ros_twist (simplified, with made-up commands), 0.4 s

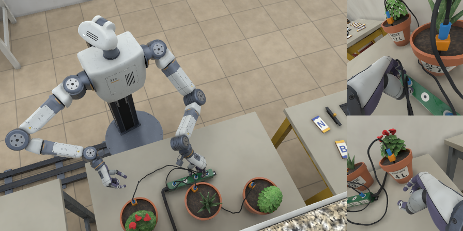R 506 -229 102, 44 69 -57, 84 -54 0, 17, tips 15 24 124, 15 70 126, 6 43 74, -10 41 65, -21 39 59. L 664 107 84, 25 -24 -94, -68 -73 0, 27, tips 15 -18 125, 15 -76 126, 6 -43 74, -10 -41 66, -22 -39 59. Base. Camera 1007 -219 1540, -42 24 -87, 52 85 -1

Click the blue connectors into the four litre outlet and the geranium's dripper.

right_twist: {linear: {x: 0.000, y: 0.000, z: 0.000}, angular: {x: 0.00, y: 0.00, z: 0.00}}
right_gripper: {position: 0.018}
right_thumb: {thumb_x: 0.000, thumb_y: 0.000, thumb_z: 0.000}
right_index: {index_x: 0.000, index_y: 0.000, index_z: 0.000}
right_middle: {middle_x: 0.000, middle_y: 0.000, middle_z: 0.000}
right_ring: {ring_x: 0.000, ring_y: 0.000, ring_z: 0.000}
right_little: {little_x: 0.000, little_y: 0.000, little_z: 0.000}
left_twist: {linear: {x: 0.002, y: -0.002, z: 0.005}, angular: {x: 0.00, y: 0.00, z: 0.00}}
left_gripper: {position: 0.007}
left_thumb: {thumb_x: 0.000, thumb_y: -0.033, thumb_z: 0.000}
left_index: {index_x: 0.000, index_y: 0.034, index_z: 0.000}
left_middle: {middle_x: 0.000, middle_y: 0.000, middle_z: 0.000}
left_ring: {ring_x: 0.000, ring_y: 0.000, ring_z: 0.000}
left_little: {little_x: 0.000, little_y: 0.000, little_z: 0.000}
cmd_vel: {linear: {x: 0.000, y: 0.000}, angular: {z: 0.000}}
